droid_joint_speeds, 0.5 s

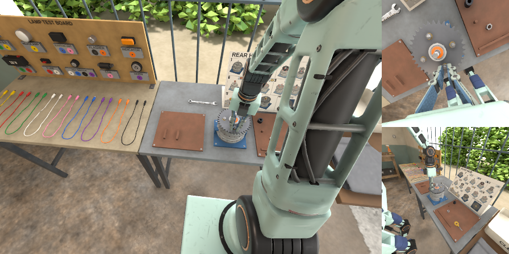R joints -6 22 -8 124 5 35 7, 418 -3 134, 0 0 -100, -22 -98 0, 12. Torso joints 415. Base. Camera -9 143 712, 57 6 -82, 11 -99 0

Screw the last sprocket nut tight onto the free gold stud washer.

[-0.18, 0.02, -0.21, -0.01, 0.17, 0.01, 0.86, 0.95, 0.000, 0.000, 0.000, 0.000]
